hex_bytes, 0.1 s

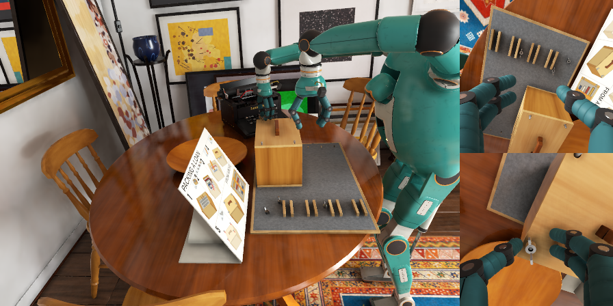R 107 523 1392, 1 100 -4, 39 -4 -92, 33, tips 0 -26 146, 12 24 147, -12 24 147. L 209 400 967, 0 100 0, -99 -1 -17, 49, tips 0 34 146, 12 -33 146, -12 -33 146. Base. Camera 736, -4 44 89, 100 9 0

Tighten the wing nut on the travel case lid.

81985D7FE7FF7FA82ABD08008008008008008008008008008008008008008008009AA800800800800800800800800800800800800
